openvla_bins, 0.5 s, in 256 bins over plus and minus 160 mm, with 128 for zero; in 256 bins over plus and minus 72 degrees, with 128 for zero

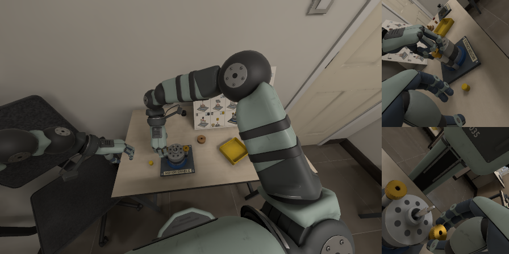R -105 92 512, 0 63 78, 7 78 -62, 21, tips 12 20 105, 20 54 105, 5 54 106, -8 34 55. L -254 121 485, 0 64 77, -89 35 -28, 31, tips 13 -17 104, 20 -61 106, 5 -61 105, -8 -33 55. Base. Head -16 51. Camera 562, 0 -63 -78

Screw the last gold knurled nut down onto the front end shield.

127 128 128 128 144 147 13 129 136 126 128 127 127 128 128 127 128 128 126 128 128 128 128 128 128 97 128 128 128 128 128 128 128 128 128 128 128 128 128 128 128 128 128
